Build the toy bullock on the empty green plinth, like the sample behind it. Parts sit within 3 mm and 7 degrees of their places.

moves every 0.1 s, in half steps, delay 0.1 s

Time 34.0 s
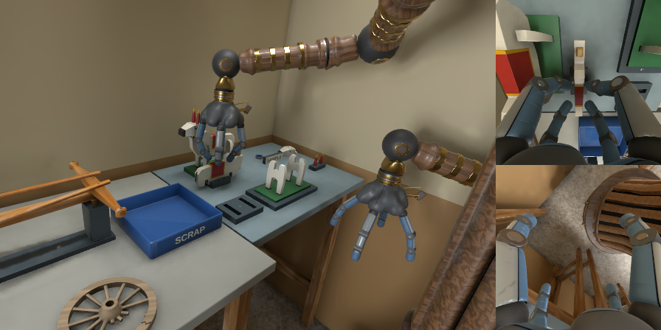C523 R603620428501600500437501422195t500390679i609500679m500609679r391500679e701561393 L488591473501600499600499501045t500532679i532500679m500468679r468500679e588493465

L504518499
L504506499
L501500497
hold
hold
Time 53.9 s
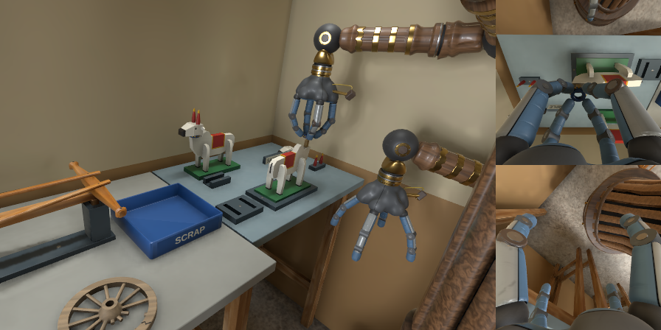C523 R604620428501600500437500422195t500390679i609500679m500609679r391500679e700560393 L558563484500600500502500400030t500525679i525500679m500475679r475500679e646480428

L497510499
L497512499
L499512498
L499510498
L499508498
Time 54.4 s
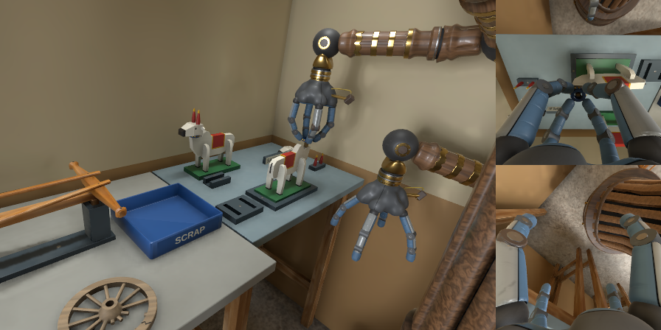C523 R604620428501600500437500422195t500390679i609500679m500609679r391500679e700560393 L558567484499600500502500400030t500525679i525500679m500475679r475500679e645482428

L499510496
L499510498
L497510499
L497510499
L499510496
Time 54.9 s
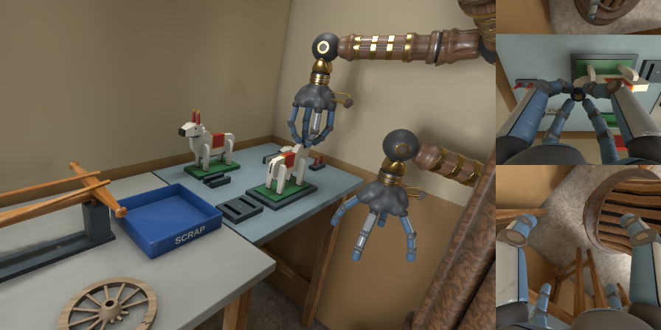C523 R604620428501600500437500422195t500390679i609500679m500609679r391500679e700560393 L558570484499600500502500400030t500525679i525500679m500475679r475500679e645483428

L499510496
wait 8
Lt500498499i498501499m500503499r503500499
Lt500499500i499500500m500501500r501500500
Lt500501500i501500500m500499500r499500500
Lt500502500i502500500m500498500r498500500
Lt500503500i502500500m500497500r497500500
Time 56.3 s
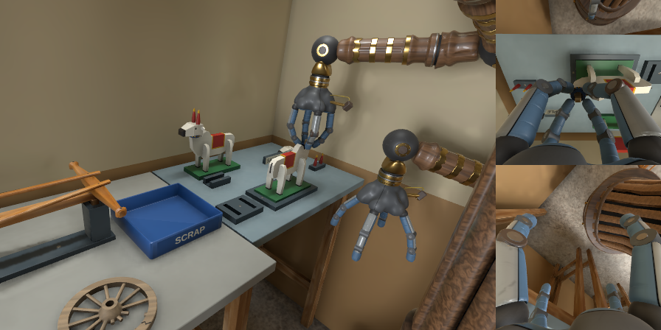C523 R604620428501600500437500422195t500390679i609500679m500609679r391500679e700560393 L558571483499600500502500400033t500526679i527500679m500473679r474500679e645484428

Lt500503500i503500500m500497500r497500500
Lt500504500i504500500m500496500r496500500
hold
hold
hold
L499494498
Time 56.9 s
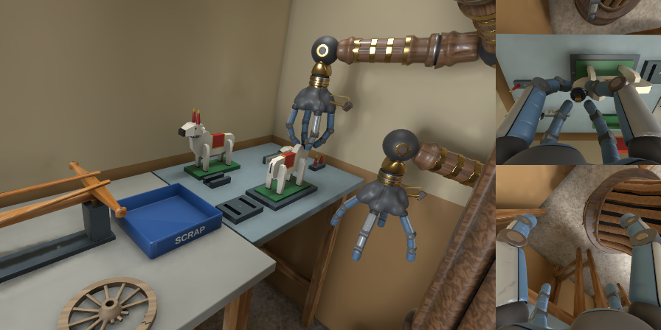C523 R604620428501600500437500422195t500390679i609500679m500609679r391500679e700560393 L558571483499600500502500400042t500531679i531500679m500469679r469500679e645484428

L499484498
L499472503500502500500
L497460511500506500500
L498458526500512500500t500505500i505500500m500495500r495500500
L496468547500520500500t500510500i511500500m500490500r490500500
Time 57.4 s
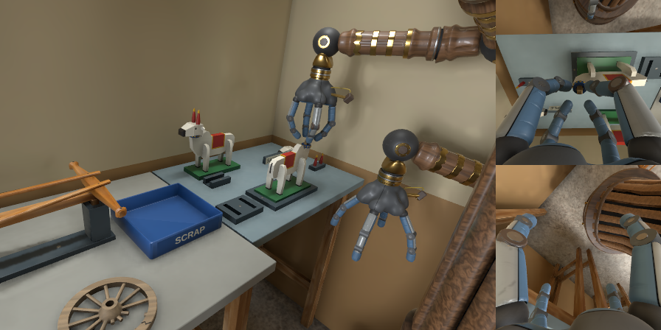C523 R604620428501600500437500422195t500390679i609500679m500609679r391500679e700560393 L558562488499600500495500400047t500533679i533500679m500467679r467500679e644481429

L495484563500528500500t500515500i515500500m500485500r485500500e474496536
L496502573500532500500t500516500i517500500m500483500r483500500e470502537
L493514578502534499500e462512539
L494522580502534499500t500506500e458520539
L496528579502534499500e455524537
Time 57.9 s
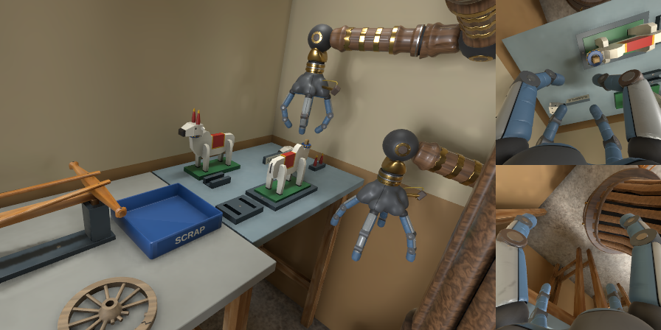C523 R604620428501600500437500422195t500390679i609500679m500609679r391500679e701560393 L557564507499600500468499405082t500551679i551500679m500449679r449500679e636483439

L496534579502534499500e451522539
L496540579502534499500e448522540
L497542581502534499500e445522539
L497546581504534499500e441524538
L496548579504534499500e436524537
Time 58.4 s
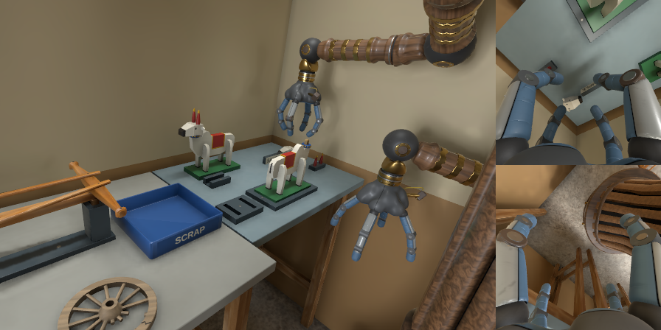C523 R604620428501600500437500422195t500390679i609500679m500609679r391500679e701560393 L556577532500600499436499423084t500552679i552500679m500448679r449500679e621489450

L495550577504534499500e431524539
L495552577504534499500e422524540
L496552573504532499500e419522536
L497548562504526499500e422518531
L497544549504520499500e430514524
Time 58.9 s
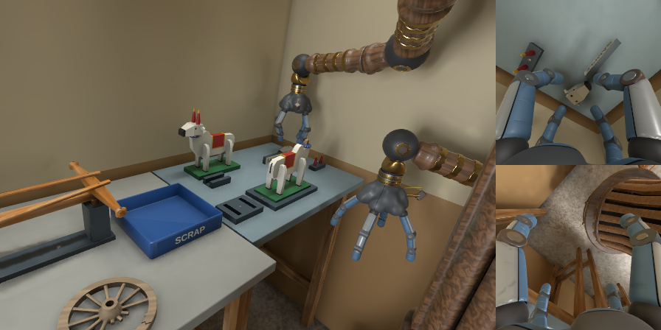C523 R604620428501600500437500422195t500390679i609500679m500609679r391500679e701560393 L555591551500600499417499444084t500552679i552500679m500448679r449500679e601494460

L499538536504516499500
L502528525504512499500
L501520510
L501512502
hold
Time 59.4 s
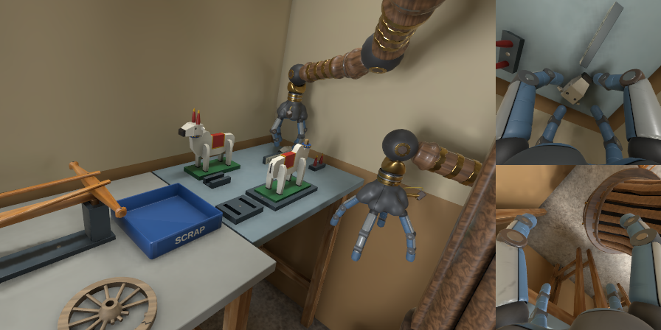C523 R604620428501600500437500422195t500390679i609500679m500609679r391500679e701560393 L555597556500600500413500450084t500552679i552500679m500448679r449500679e591496462

hold
hold
hold
L501508496
L501518496
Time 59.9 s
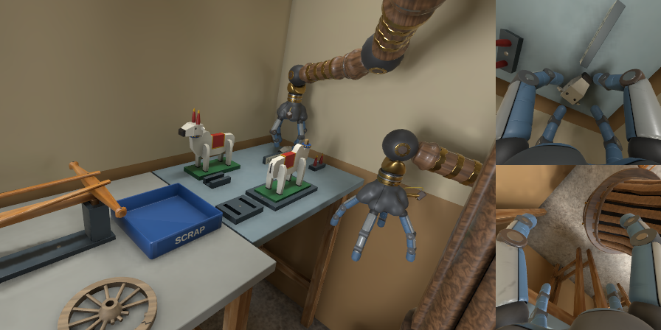C523 R604620428501600500437500422195t500390679i609500679m500609679r391500679e701560393 L555598556500600500413500450084t500552679i552500679m500448679r449500679e591497462

L501530497
L499536498
L499530496
L499518496t500497500i497500500m500503500r503500500
L499506498t500491500i492500500m500509500r509500500
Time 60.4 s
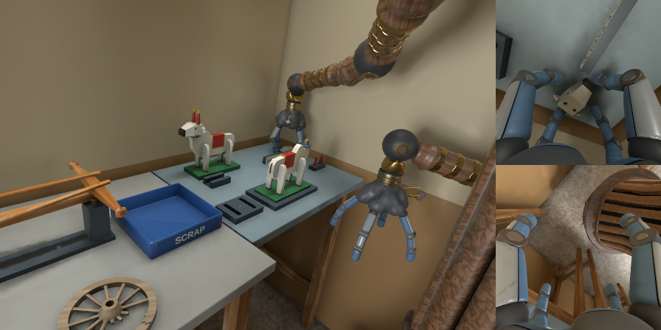C523 R603620428501600500437500422195t500390679i609500679m500609679r391500679e701560393 L555606556500600500413500450083t500551679i551500679m500449679r449500679e587501462

Lt500488500i488500500m500512500r512500500
Lt500488500i488500500m500513500r512500500
Lt500500499i488500500m500500499r513500500
Lt500501499i488500500r513500500
Li488500500r513500500
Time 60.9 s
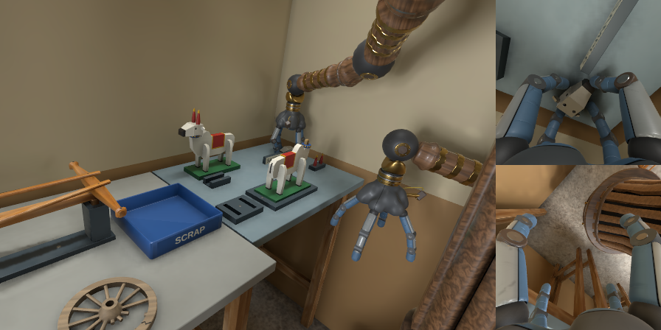C523 R604620428501600500437500422195t500390679i609500679m500609679r391500679e701560393 L555606556500600500413500450072t500545679i535500679m500454679r466500679e586501462

Lt500494499i499500499m500507499r501500499
Lt500491498i498500497m500512498r502500497
Lt500489497i495500495m500516496r505500495
Lt500489496i494500496m500516495
hold
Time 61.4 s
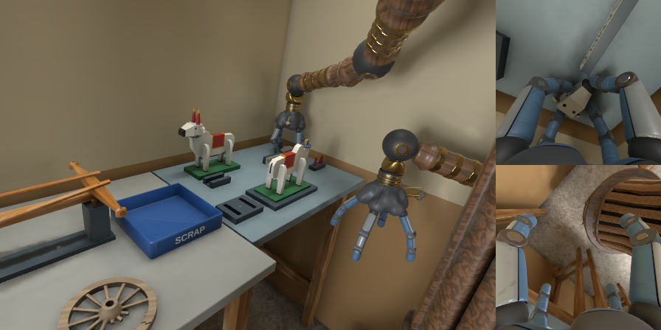C523 R604620428501600500437500422195t500390679i609500679m500609679r391500679e701560393 L555606556500600500413500450069t500543679i529500676m500455680r473500676e586501462

Lr503500498
hold
L501496496
L501486496
L500474494500496500500
L501456485500482500500e529480499
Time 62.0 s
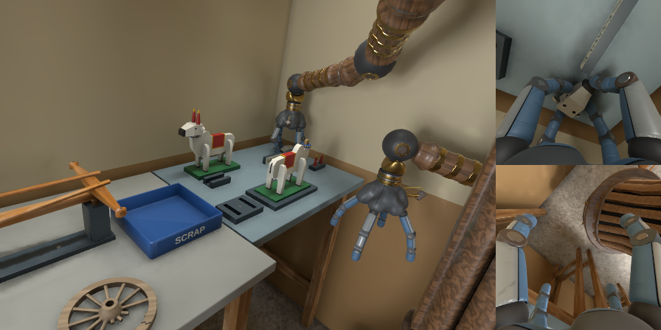C523 R603620428501600500437500422195t500390679i609500679m500609679r391500679e701560393 L555603556500600500415500447068t500543679i529500676m499455680r473500676e589500462

L503444472500466500500e549474495
L504440461498448501500i497499499m501516495e558474486
L506442452498436501500e560478483
L505448450498432501500e555478482
L505452450498430501500e550476484
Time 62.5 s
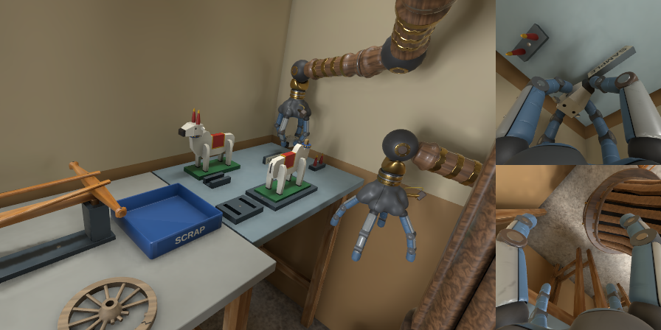C523 R604620428501600500437500422195t500390679i609500679m500609679r391500679e700560393 L556588545500600501454501411068t500543679i529500676m500455680r473500676e607493457

L503458449498430501500e545476483
L504460448498430501500e541476485
L504462448498430501500e539476483
L504462448497432499500e535476485
L503464449497432499500e531476486
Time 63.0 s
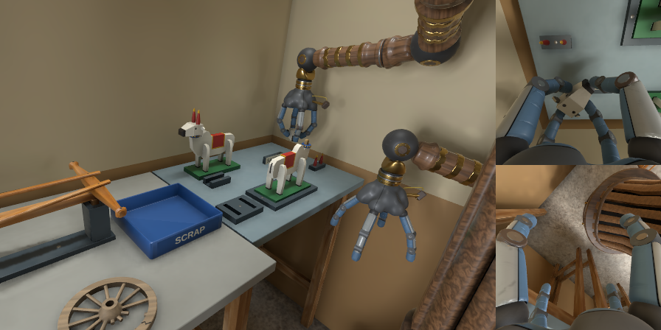C523 R604620428501600500437500422195t500390679i609500679m500609679r391500679e700560393 L557578531500600501518501402068t500543679i529500676m500455680r473500676e620486451

L503466451498430501500e531474486
L503468451498430501500e531472484
L504470448500432500500e529474485
L503468451500432500500e527474485
L503470451497432499500e525474486
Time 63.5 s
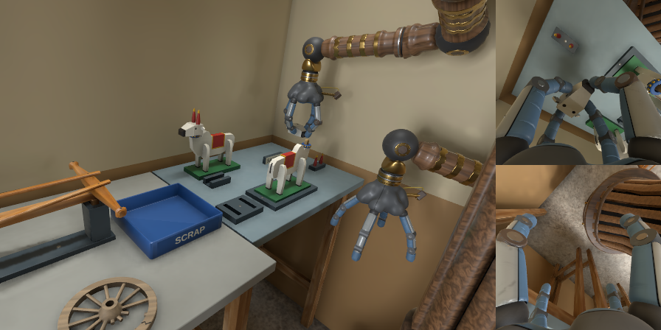C523 R604620428501600500437500422195t500390679i609500679m500609679r391500679e700560393 L558570519500600501570501429068t500543679i529500676m500455680r473500676e630478446

L503472451497432499500e521476487
L503474449498432501500r502499499e522474484
L504474448500432500500e526470481
L503474449500430500500
L505476450497430499500
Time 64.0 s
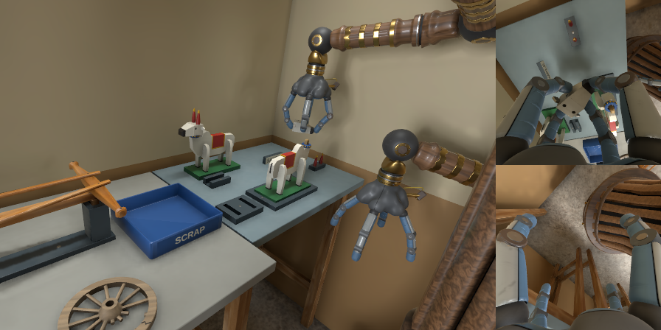C523 R604620428501600500437500422195t500390679i609500679m500609679r391500679e700560393 L560563506500600501599500487068t500543679i529500676m500455680r473500676e638470440

L503478451497432499500
L503482451500432500500e521474481
L503484449500432500500e516474484
L503486451498434501500e516474484
L502492455498440501500
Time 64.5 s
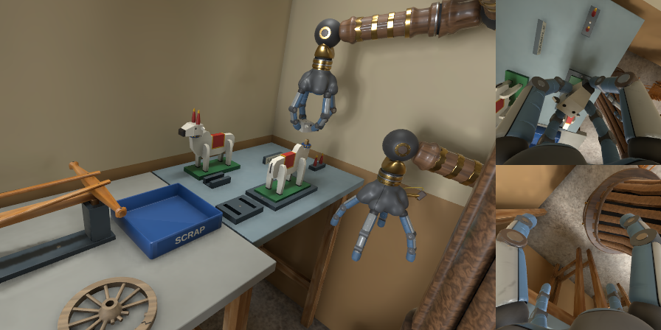C523 R604620428501600500437500422195t500390679i609500679m500609679r391500679e700560393 L561558491500600501584500555068t500543679i529500676m500455680r473500676e644463434

L504502465500452500500
L500510475500466500500
L500516485497482499500
L498516494
L497510499
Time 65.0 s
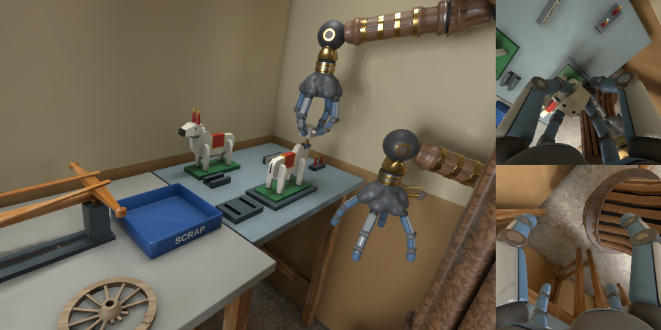C523 R604620428501600500437500422195t500390679i609500679m500609679r391500679e700560393 L561562487500600500570500572068t500543679i529500676m500455680r473500676e645463432

hold
hold
hold
L499498498501500502500
L502502499499500503500
L504506499
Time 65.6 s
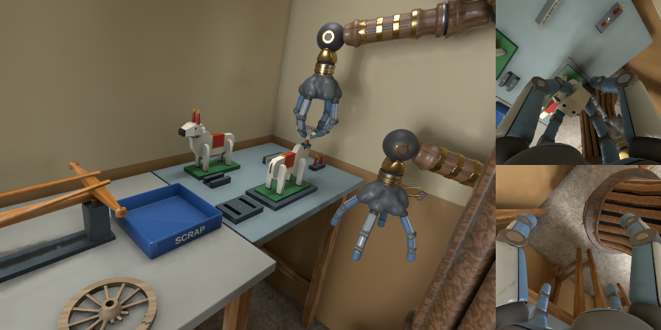C523 R604620428501600500437500422195t500390679i609500679m500609679r391500679e700560393 L561562487499600500570501572068t500543679i529500676m500455680r473500676e646464432

L502508499
L499510498
L497510497
L497510497
L499510498
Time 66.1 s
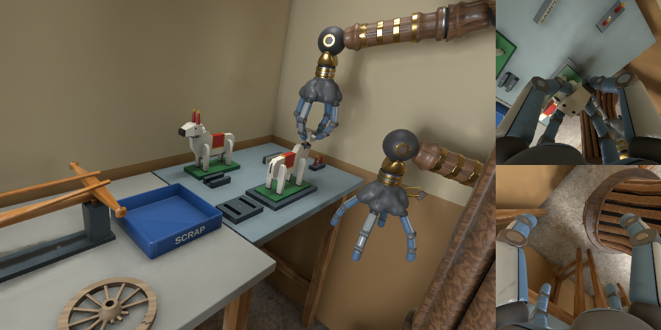C523 R604620428501600500437500422195t500390679i609500679m500609679r391500679e700560393 L562565487499600499570501571068t500543679i529500676m500455680r473500676e646466432

L499510498
L499510496
L499508496
hold
hold
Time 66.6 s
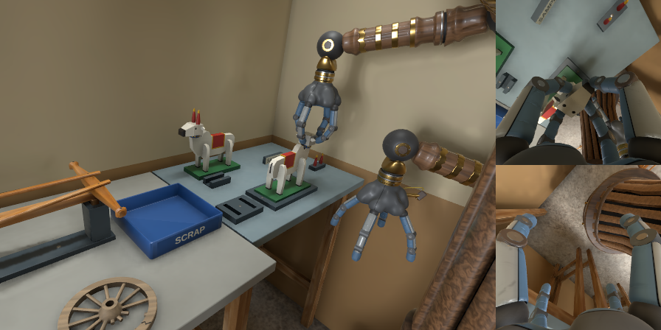C523 R604620428501600500437500422195t500390679i609500679m500609679r391500679e700560393 L562568487499600499570501571068t500543679i529500676m500455680r473500676e645468432

Lt500491497i497499499m500515495r501499500
Lt500496499i499499500m500507498
Lt500501500i501500500m500499500r499500500
Lt500501500
Lt500502500i502500500m500499500r498500500
Lt500502500i502500500m500498500r497500500
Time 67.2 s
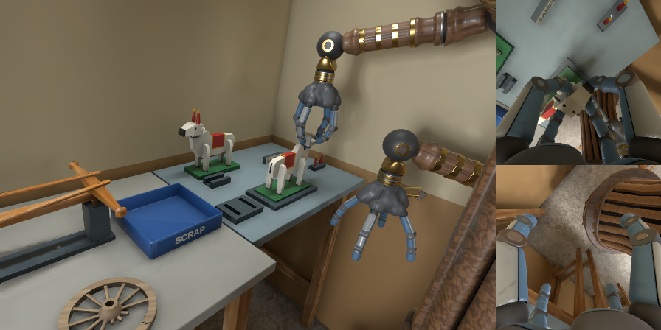C523 R604620428501600500437500422195t500390679i609500679m500609679r391500679e700560393 L562567487499600499570501571072t500545679i530500677m500453680r472499676e645467432

Lt500504500i504500500m500496500r496500500
Lt500508499i517500501m500492499r482500501
Lt500506499i518500502m500495499r481500502
Lt500502500i515500502m500499500
Lm500502500r492501502
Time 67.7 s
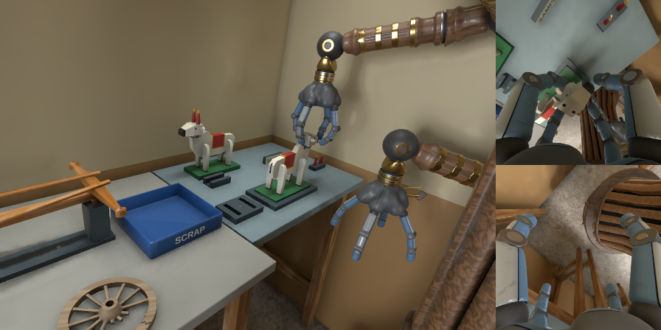C523 R604620428501600500437500422195t500390679i609500679m500609679r391500679e700560393 L562567487499600499570501571086t500552679i548500678m500446679r453499678e645467432

L499492498r496501501
L499482498
L500464500i501500500e503476501
L501446504500496500500t500498499i499500500m500502499r501500500e504464501
L507446515500488500500t500493499i494500500m500508499r506500500e499466504
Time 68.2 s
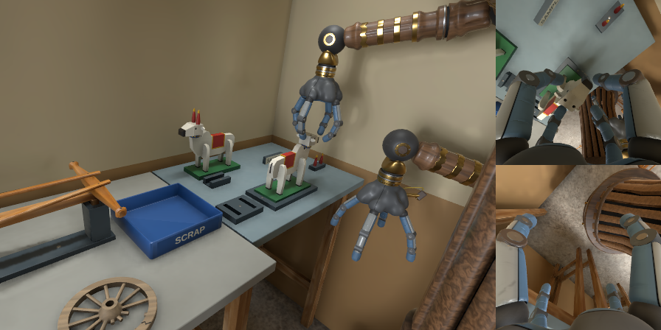C523 R604620428501600500437500422195t500390679i609500679m500609679r391500679e700560393 L562558488499600500568501573081t500550679i550500679m500449679r450500679e646462431

L513460527500478500500t500488500i488500500m500513500r511500500e499472504
L519482538500466500500t500489500i488500500r511500500
L523502545502454499500t500489500i488500500m500512500r512500500
L521514546502452499500t500488500i488500500m500513500r512500500
L519520540502454499500t500489500i488500500m500513500r512500500
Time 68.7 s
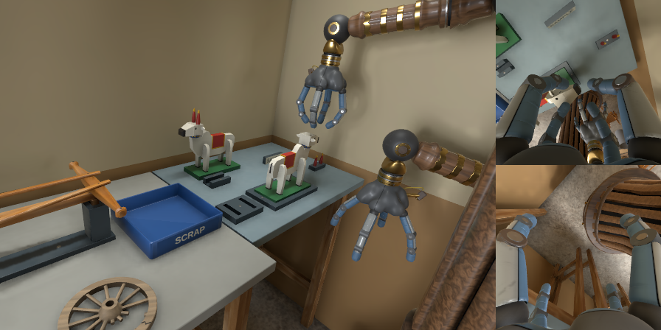C523 R604620428501600500437500422195t500390679i609500679m500609679r391500679e700560393 L568557498499600499541501591049t500534679i534500679m500465679r465500679e645459433

L517524534502458499500t500488500i488500500m500513500r512500500e488506514
L517526532502460499500t500498500i498500499m500502499r503500499
L516526531501466497500t500496498i493500497m500507497r506500497
L513528527502472499500t500497500i496500500m500504500r503500500
L510524526502480499500i497500501
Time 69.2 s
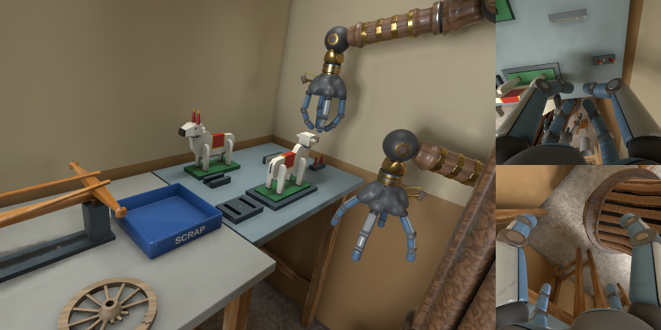C523 R604620428501600500437500422195t500390679i609500679m500609679r391500679e701560393 L573565509499600500505501600025t500523678i523500678m500478678r476500678e642462437

L511522522502486499500t500497501i498500501r502500501
L511524520502490499500t500499499m500502499
L511528522t500496498i493500497m500507497r506500497
L512534525t500500501i499500500m500501500r502500500
L514540529t500501501m500499501e482524516
